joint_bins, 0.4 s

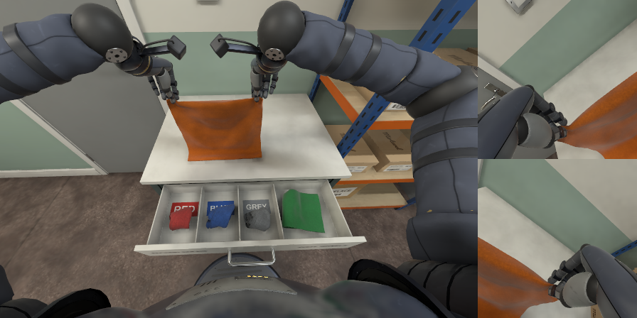R joints 99 33 -78 109 60 -95 75, 561 -97 1052, 12 -2 -99, 99 -8 12, 0, tips 14 40 125, 21 54 127, 1 51 125, -12 47 122, -28 49 109. L joints 107 45 -89 109 68 -77 62, 574 148 1052, 12 -1 -99, -99 9 -12, 0, tips 14 -39 125, 22 -53 126, 1 -50 126, -13 -47 122, -28 -49 109. Torso joints 605. Base. Head -5 52. Camera 125 -6 1309, 61 -5 -79, -9 -100 0

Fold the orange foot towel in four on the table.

123 128 120 118 115 144 125 0 128 128 128 128 128 128 128 128 128 128 128 128 128 128 128 122 124 120 117 115 143 128 0 128 128 128 128 128 128 128 128 128 128 128 128 128 128 128 128 128 128 128 128 128
